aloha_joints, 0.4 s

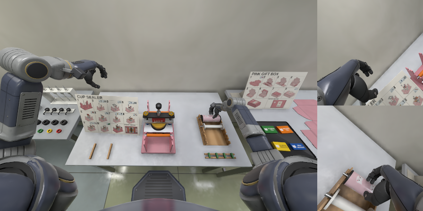R joints 60 48 -69 60 47 -60 -6, 544 -410 830, -21 0 -98, 98 -1 -21, 28, tips 15 25 124, 24 69 126, 6 68 125, -10 40 66, -21 39 60. L joints 64 67 -48 112 64 -85 13, 502 270 1191, 25 -7 -97, -93 26 -26, 44, tips 15 -17 124, 24 -76 125, 6 -76 125, -10 -40 66, -21 -40 59. Torso joints 655. Base. Head 0 52. Camera 109 0 1509, 61 0 -79, 0 -100 0
[1.121, 1.176, -0.846, 1.949, 1.123, -1.485, 0.231, 0.46, 0.015, -0.017, 0.124, 0.024, -0.076, 0.125, 0.006, -0.076, 0.125, -0.010, -0.040, 0.066, -0.021, -0.040, 0.059, 1.046, 0.846, -1.199, 1.056, 0.816, -1.044, -0.103, 0.29, 0.015, 0.025, 0.124, 0.024, 0.069, 0.126, 0.006, 0.068, 0.125, -0.010, 0.040, 0.066, -0.021, 0.039, 0.060, 0.655, 0.000, 0.000, 0.000, 0.000, 0.908]

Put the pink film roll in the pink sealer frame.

[1.121, 1.176, -0.846, 1.949, 1.123, -1.485, 0.231, 0.46, 0.015, -0.017, 0.124, 0.023, -0.076, 0.125, 0.006, -0.076, 0.125, -0.010, -0.040, 0.066, -0.021, -0.040, 0.060, 1.046, 0.846, -1.199, 1.055, 0.816, -1.044, -0.103, 0.84, 0.015, -0.001, 0.124, 0.024, 0.094, 0.126, 0.006, 0.094, 0.126, -0.010, 0.040, 0.066, -0.021, 0.039, 0.059, 0.655, 0.000, 0.000, 0.000, -0.003, 0.906]
